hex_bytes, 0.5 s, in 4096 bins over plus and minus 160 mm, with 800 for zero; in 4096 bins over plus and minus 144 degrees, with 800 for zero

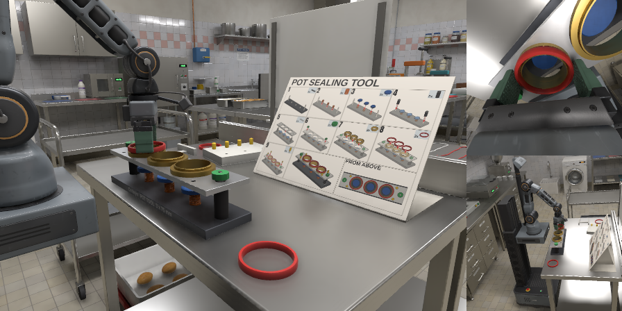R -212 157 758, 0 100 -1, 16 -1 -99, 88. Base. Camera 273, 0 24 97, 100 1 0

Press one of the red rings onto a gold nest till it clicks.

7FF7FC87A8008008002B9800800800
